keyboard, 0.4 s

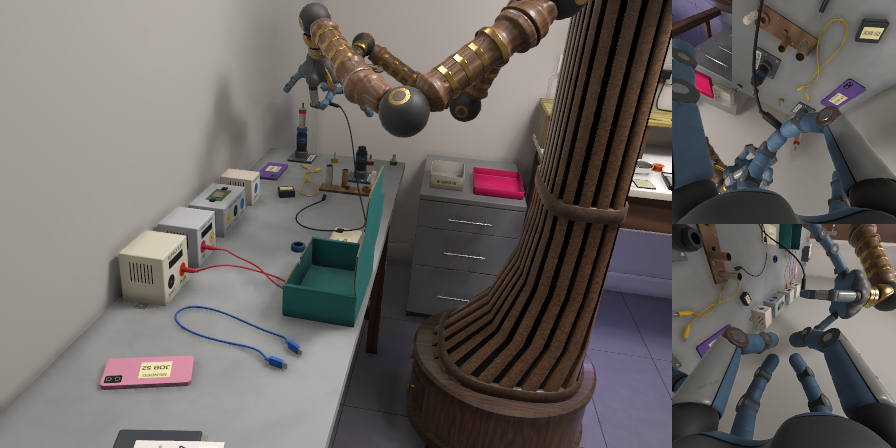R 8 379 1907, -37 33 -87, -67 -75 1, 29, tips 0 -24 179, 24 0 179, 0 25 179, -25 0 179. L -3 400 1717, 15 86 48, -45 49 -75, 0, tips 0 7 163, 138 0 164, 0 -7 163, -137 0 165. Base. Camera 1465, 2 42 91, 100 -5 0

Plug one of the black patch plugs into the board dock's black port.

R> d2 f7 s62 k24 q6 l1 L> a19 r12 w21 i25 q15 l7
